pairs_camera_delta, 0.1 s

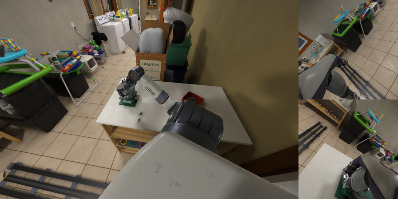R -173 -20 705, 0 70 72, -95 -22 21, 7, tips 15 34 124, 24 57 126, 6 56 125, -10 43 56, -22 41 51. L -487 18 340, 0 70 72, 85 37 -37, 96, tips 15 12 123, 21 -106 124, 4 -106 125, -13 -107 122, -28 -104 102. Base. Head -58 46. Camera 660, 0 -70 -72

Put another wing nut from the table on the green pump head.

R: position x=-14 y=-32 z=-2 rotation rx=-0.3 ry=-0.7 rz=-0.8 grip=-7 thumb thumb_x=+2 thumb_y=+18 thumb_z=-7 index index_x=-3 index_y=-11 index_z=-4 middle middle_x=+0 middle_y=-7 middle_z=-4 ring ring_x=+0 ring_y=-1 ring_z=+0 little little_x=+1 little_y=+0 little_z=+0 | L: position x=+0 y=+0 z=+0 | base forward=+0 left=+0 turn_left=+0.0
